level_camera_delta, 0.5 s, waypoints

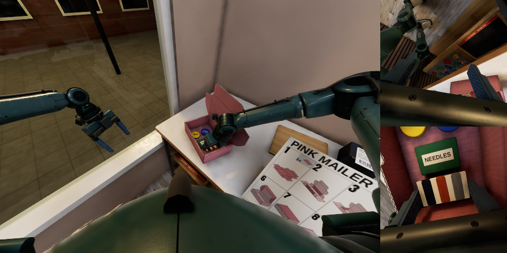R 110 523 363, -11 97 23, 91 0 41, 79. L -302 433 323, 40 90 -17, 36 2 93, 88. Base. Head -4 47. Camera 579, 0 73 68, 100 0 0

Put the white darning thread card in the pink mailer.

R499537500500501500515 L500501500 B500500500
